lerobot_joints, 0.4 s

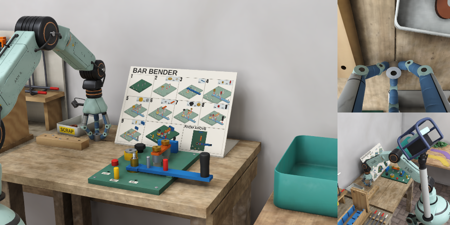R joints -3 36 77 -1 55 33, 569 26 4, 0 -1 -100, 87 -49 1, 26, tips 0 -20 146, 17 9 146, -20 11 146. Torso joints 164. Base. Camera -929 -970 570, 88 41 -26, 42 -91 -2
{"j1.pos": -2.7, "j2.pos": 36.2, "j3.pos": 77.2, "j4.pos": -1.1, "j5.pos": 55.4, "j6.pos": 32.9, "grip.pos": 18, "thumb_x.pos": 0.0, "thumb_y.pos": -19.8, "thumb_z.pos": 145.9, "index_x.pos": 17.4, "index_y.pos": 9.4, "index_z.pos": 146.0, "middle_x.pos": -19.8, "middle_y.pos": 11.4, "middle_z.pos": 146.1, "t1.pos": 164.4, "forward.pos": 0.0, "left.pos": 0.0, "turn_left.pos": 0.0}

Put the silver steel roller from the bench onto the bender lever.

{"j1.pos": -1.5, "j2.pos": 32.6, "j3.pos": 79.2, "j4.pos": -0.8, "j5.pos": 56.9, "j6.pos": 30.8, "grip.pos": 7, "thumb_x.pos": 0.0, "thumb_y.pos": -3.5, "thumb_z.pos": 138.1, "index_x.pos": -3.4, "index_y.pos": -2.2, "index_z.pos": 133.5, "middle_x.pos": 2.2, "middle_y.pos": -1.0, "middle_z.pos": 133.6, "t1.pos": 164.5, "forward.pos": -0.2, "left.pos": -0.2, "turn_left.pos": 0.0}
